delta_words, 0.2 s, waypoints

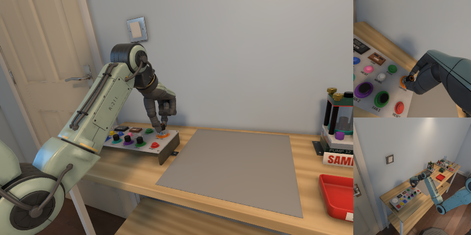R -81 246 599, 0 100 0, 42 0 91, 9, tips 20 36 149, 22 74 150, 8 54 76, -13 52 68. Camera 333, -4 35 93, 99 12 0

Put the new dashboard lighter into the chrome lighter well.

R down 5 close 9t501512497i501489497m500499501r500499500
